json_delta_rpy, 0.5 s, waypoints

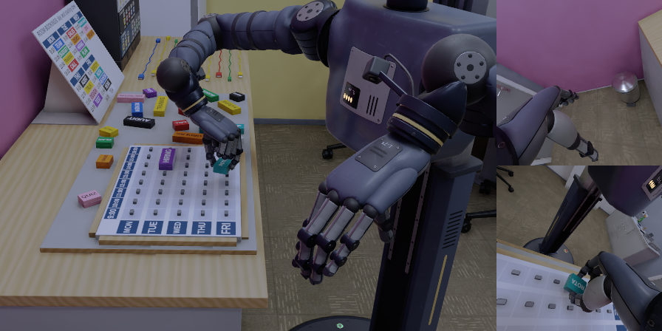R 298 -234 76, 0 0 -100, -70 71 0, 15, tips 15 26 124, 15 68 125, 7 45 63, -10 42 56, -22 42 51. L 440 359 277, 0 0 -100, -100 0 0, 96, tips 15 12 123, 21 -106 124, 4 -106 125, -13 -107 122, -28 -104 102. Base. Camera 790 744 638, -44 -77 -46, -88 48 3

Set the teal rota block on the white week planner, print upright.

{"right": {"position": {"x": 15.2, "y": 52.0, "z": -6.6}, "rotation": {"roll": -0.3, "pitch": -0.3, "yaw": 17.6}, "grip": 0.00, "thumb": {"thumb_x": 0.9, "thumb_y": 12.7, "thumb_z": -2.9}, "index": {"index_x": 1.8, "index_y": -12.5, "index_z": -3.1}, "middle": {"middle_x": 0.0, "middle_y": 0.0, "middle_z": -0.1}, "ring": {"ring_x": 0.3, "ring_y": -0.2, "ring_z": 0.3}, "little": {"little_x": 0.6, "little_y": -0.4, "little_z": 0.5}}, "left": {"position": {"x": 0.0, "y": 1.0, "z": -0.4}, "rotation": {"roll": -0.1, "pitch": 0.0, "yaw": 0.0}}, "base": {"forward": 0.1, "left": 0.0, "turn_left": 0.0}}
